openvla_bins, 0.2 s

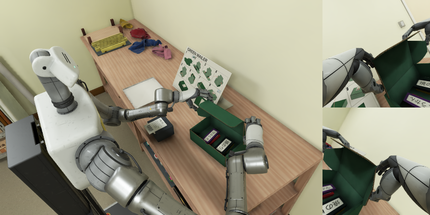R 389 108 1034, 18 8 98, 20 -98 4, 67, tips 12 10 134, 25 93 136, 7 92 135, -12 93 131. L 229 -11 1194, 76 51 40, -65 63 41, 67, tips 12 -10 134, 25 -93 136, 6 -93 135, -11 -93 132. Base. Camera 1016, -13 -73 -68

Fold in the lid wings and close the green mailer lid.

121 124 134 126 117 125 159 128 128 127 128 127 128 128 127 128 128 127 128 133 133 123 122 134 135 159 128 127 128 128 128 128 128 129 128 128 130 128 128 128 128
